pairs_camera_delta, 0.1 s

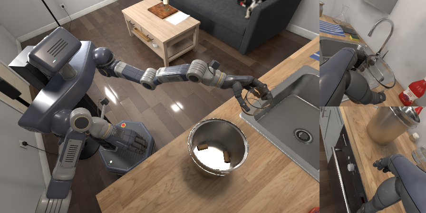R -117 153 678, 13 55 83, 97 8 -21, 96, tips 15 -12 123, 21 106 124, 4 106 125, -13 107 122, -28 104 102. L 338 -15 556, 47 86 -20, -88 48 0, 69, tips 15 -7 125, 21 -90 126, 4 -91 125, -12 -90 121, -28 -91 108. Camera 728, -13 -55 -83

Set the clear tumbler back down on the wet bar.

R: position x=+0 y=+0 z=+0 rotation rx=-0.1 ry=+0.0 rz=+0.0 | L: position x=+19 y=+26 z=+36 rotation rx=-7.2 ry=-4.1 rz=-0.4 grip=-15 thumb thumb_x=+2 thumb_y=-20 thumb_z=-1 index index_x=+0 index_y=+11 index_z=+1 middle middle_x=+0 middle_y=+3 middle_z=+1 ring ring_x=+1 ring_y=+3 ring_z=+0
